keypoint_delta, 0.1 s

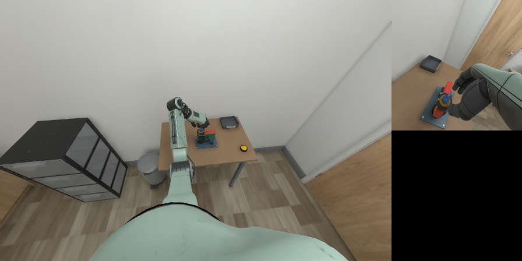R 23 637 629, 4 98 19, 100 -4 3, 38, tips 19 28 149, 30 84 150, 8 85 150, -14 48 80. Base. Head -26 48. Camera 863, 0 74 67, 100 0 0

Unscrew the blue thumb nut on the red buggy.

R511509516500500491491505476t500501500i500500500m500500500r500500500
